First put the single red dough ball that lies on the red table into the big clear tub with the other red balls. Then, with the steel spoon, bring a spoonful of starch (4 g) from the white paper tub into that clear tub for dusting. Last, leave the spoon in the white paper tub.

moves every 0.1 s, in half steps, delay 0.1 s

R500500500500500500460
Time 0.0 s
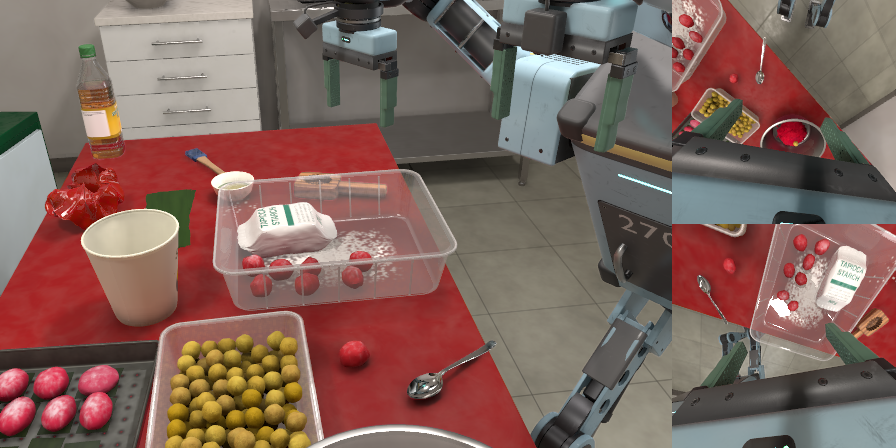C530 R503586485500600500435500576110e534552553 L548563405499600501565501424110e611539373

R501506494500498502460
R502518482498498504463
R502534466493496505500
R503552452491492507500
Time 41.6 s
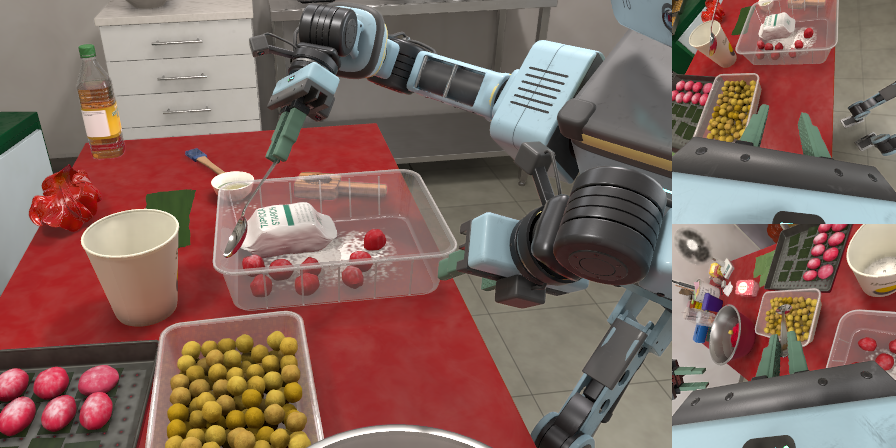C530 R470591459463565434445542572012e522589558 L528600394465566566592537512043e619579336

R408502570532518524500e489496489
R410504568532518522500e487498488
R416504563530518519500 L500500500
R436502549522512515500
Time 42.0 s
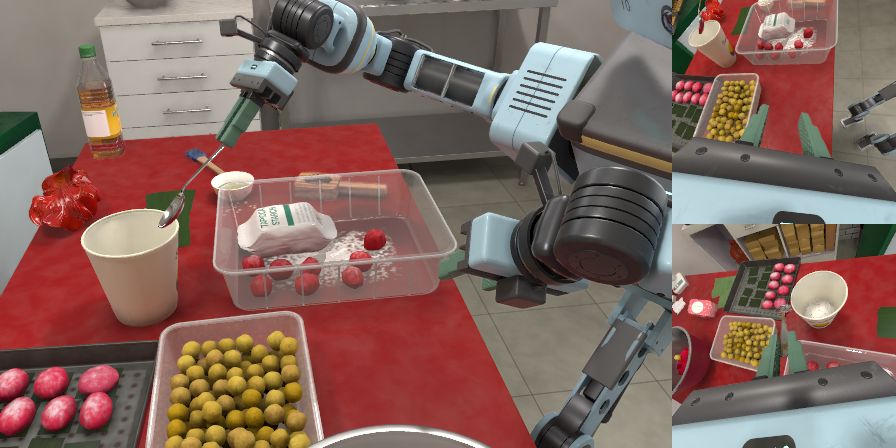C530 R452591472445569453450518585012e520587555 L528600394465566566592537512043e619579336

R458502533515508510500
R478500516
R494498503504502502500
hold
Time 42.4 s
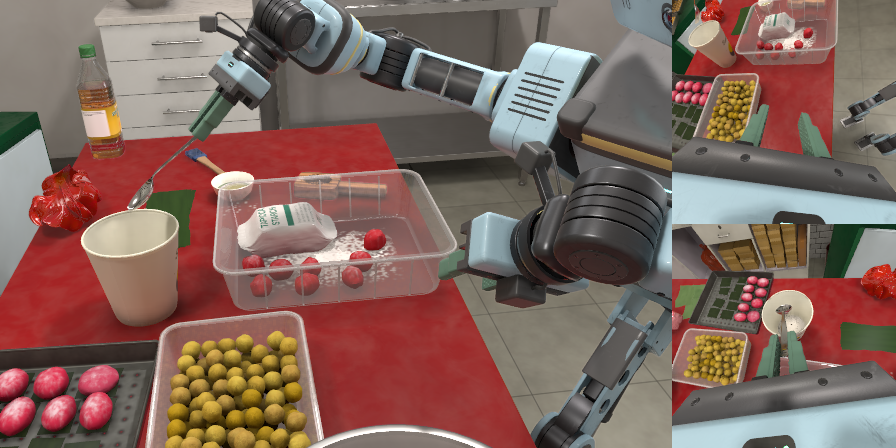C530 R440592482436570469457501590012e519586554 L528600394465566566592537512043e619579336

hold
R492516497500500498500
R482534496503500492500
R473554493506498487500
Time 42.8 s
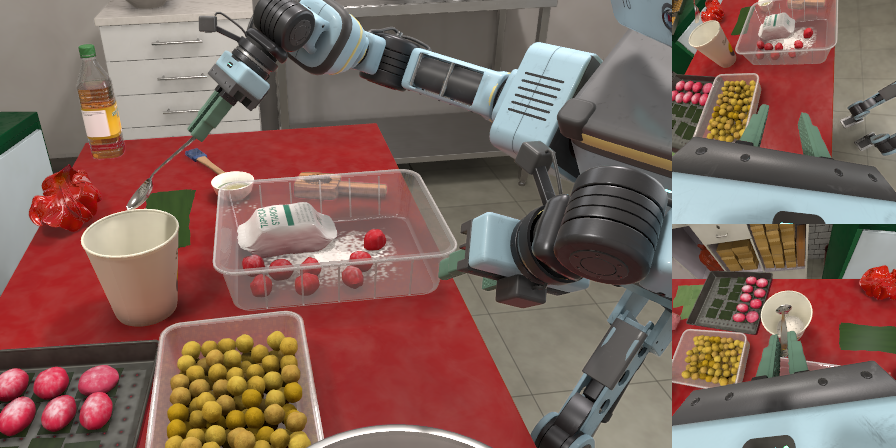C530 R439593482436570470457500590012e519586553 L528599394465566566592537512043e619579336

R465570488506498483500
R459574487511500477500
R459568485513500473500
R462558484513500471500e458486425
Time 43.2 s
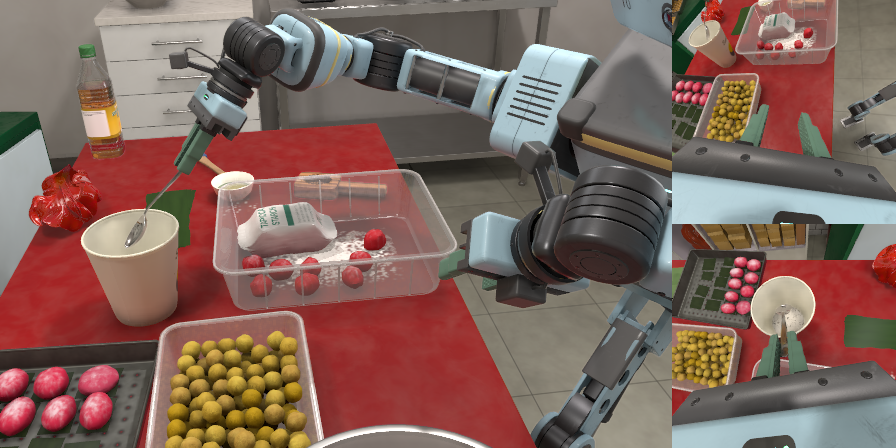C530 R433605480444578472456501590012e514584546 L528599394465566566592537512043e619579336

R465550486513500471500
R475546489511500477500
R483542492508500485500
R488538497505502491500
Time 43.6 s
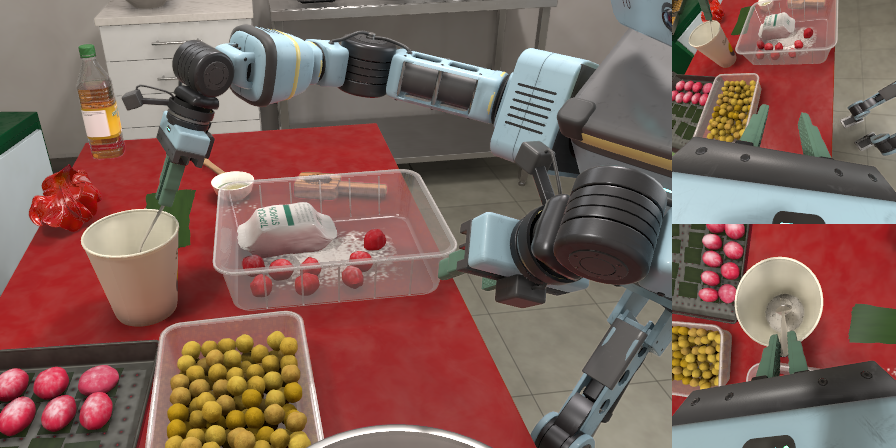C530 R424619476465592481456502590012e506581530 L528600394465566566592537512043e619579336

R492532497505502494500
R496518500502500498500
hold
hold
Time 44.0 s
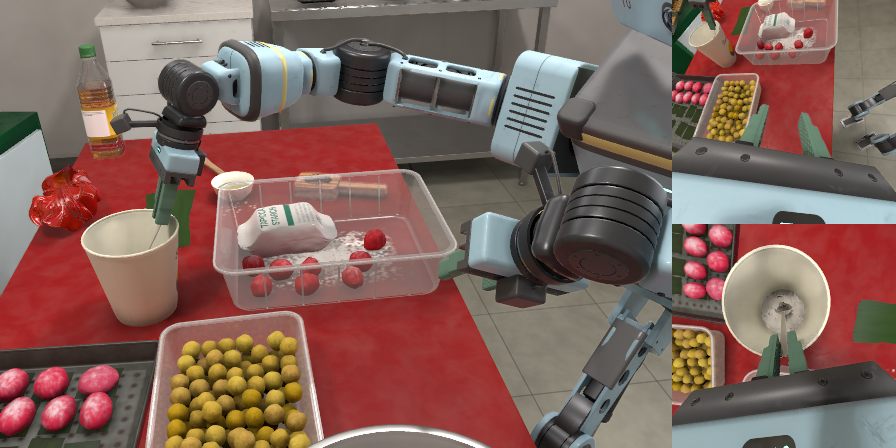C530 R422625475469594484457501590012e504582525 L528600394465566566592537512043e619579336

R500500500
hold
hold
hold
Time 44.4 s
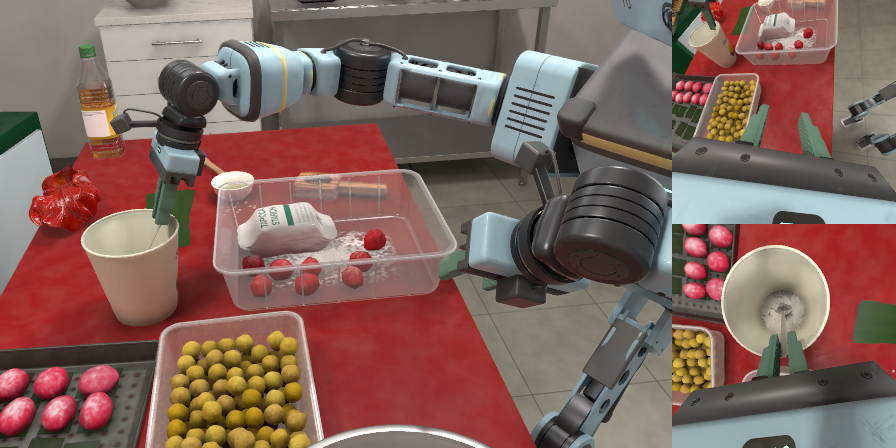C530 R422625475469594484457501590012e504582525 L528599394465566566592537512043e619579336

R500502500
R500506500
R500508500
R500506500
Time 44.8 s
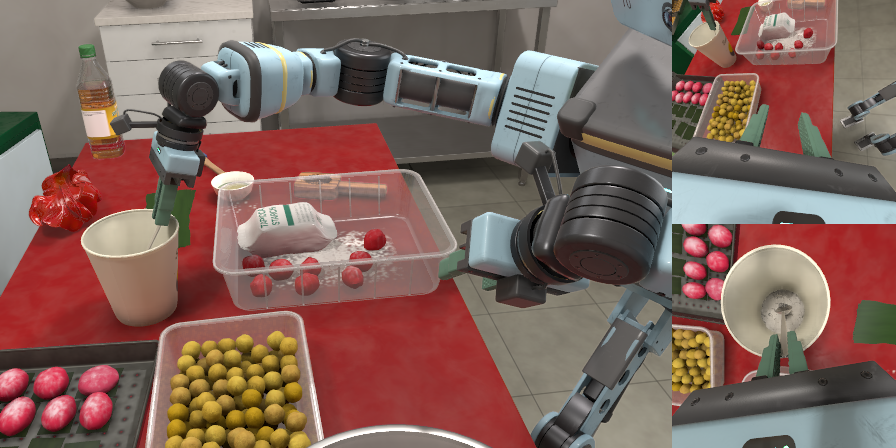C530 R422626475469594484457501590012e504582525 L528599394465566566592537512043e619579336

R500504500500500498500
R502506500
R502506500
R500500500
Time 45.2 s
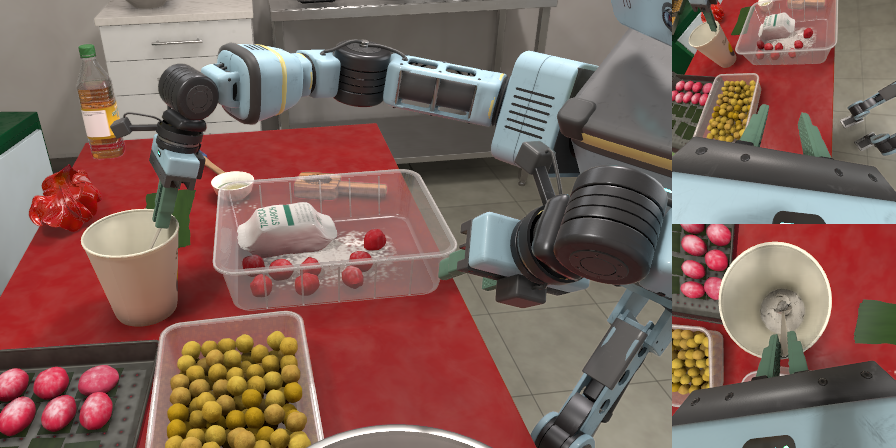C530 R422627475470594484457502590012e504583525 L528599394465566566592537512043e619579336

hold
hold
hold
hold
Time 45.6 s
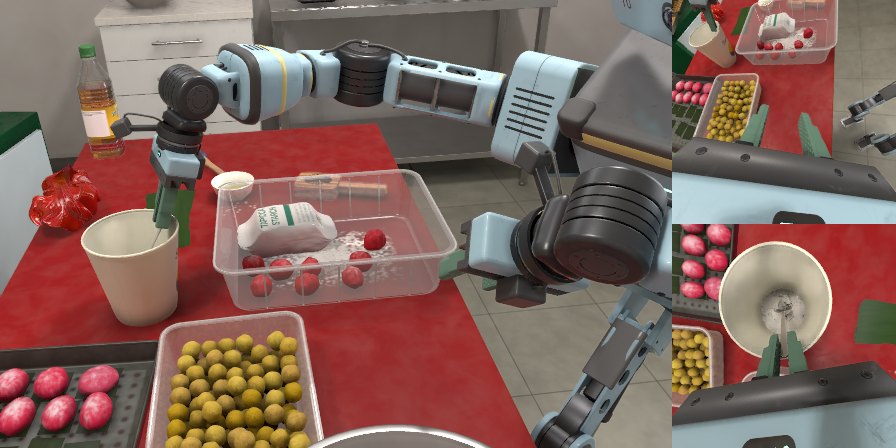C530 R422627475470594484457502590012e504583525 L528600394465566566592537512043e619579336

hold
hold
hold
hold
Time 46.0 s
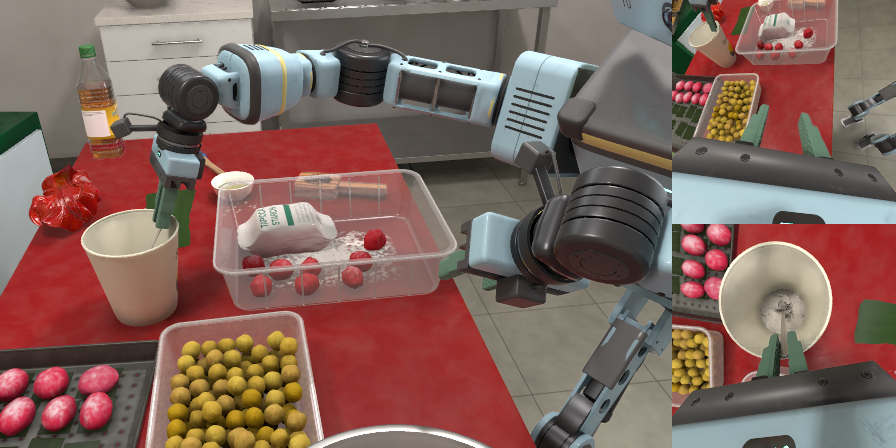C530 R422627475470594484457502590012e504583525 L528599394465566566592537512043e619579336

hold
hold
hold
hold
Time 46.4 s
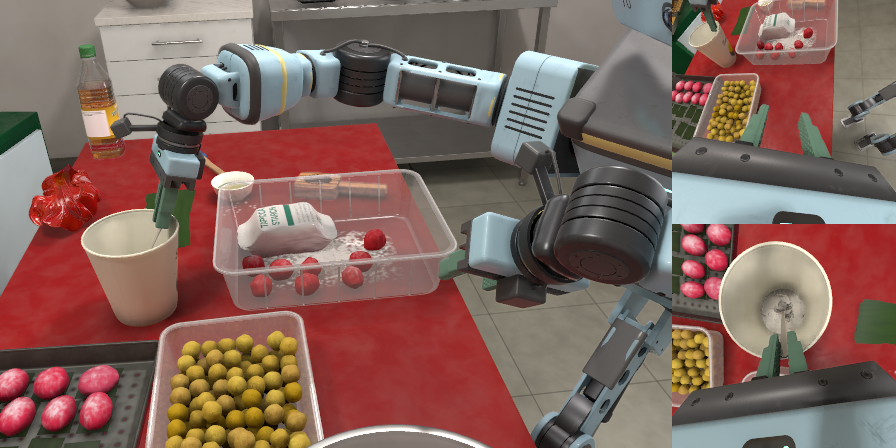C530 R422627475470594484457502590012e504583525 L528599394465566566592537512043e619579336

hold
hold
hold
hold
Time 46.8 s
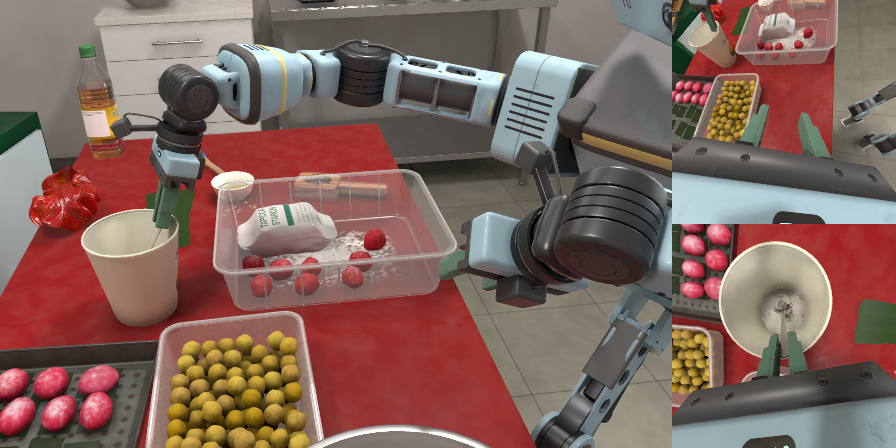C530 R422627475470594484457502590012e504583525 L528599394465566566592537512043e619579336

hold
hold
hold
hold
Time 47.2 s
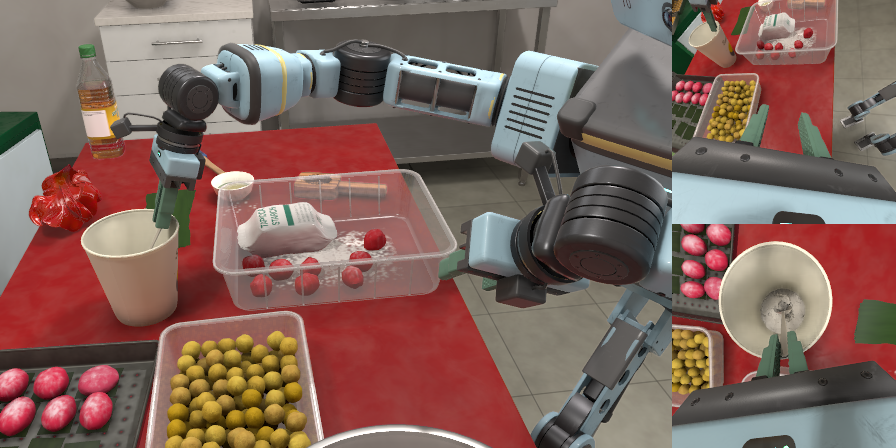C530 R422627475470594484457502590012e504583525 L528599394465566566592537512043e619579336

hold
hold
hold
hold
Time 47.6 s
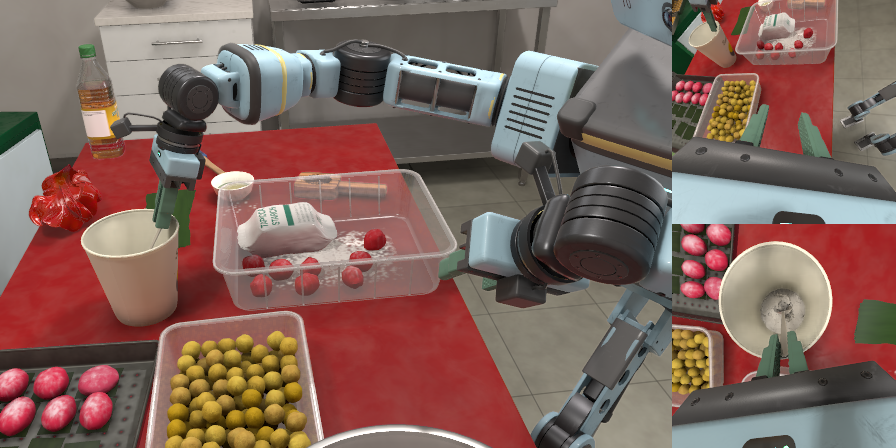C530 R422627475470594484457502590012e504583525 L528599394465566566592537512043e619579336

hold
hold
hold
hold
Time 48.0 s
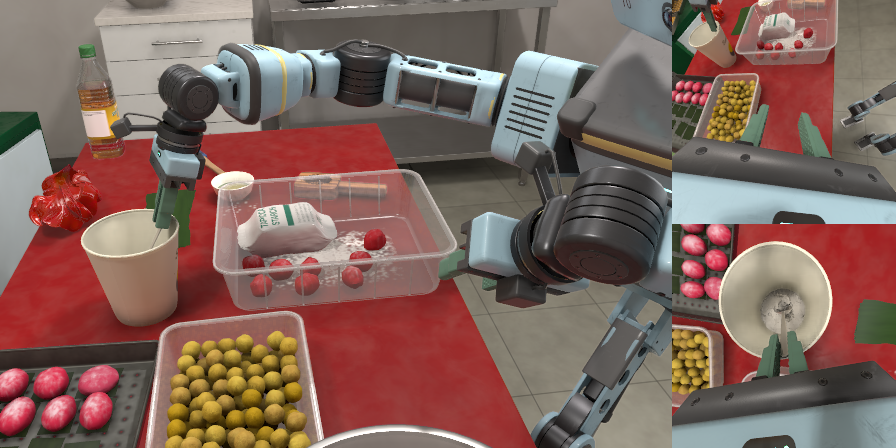C530 R422627475470594484457502590012e504583525 L528599394465566566592537512043e619579336

hold
hold
hold
hold
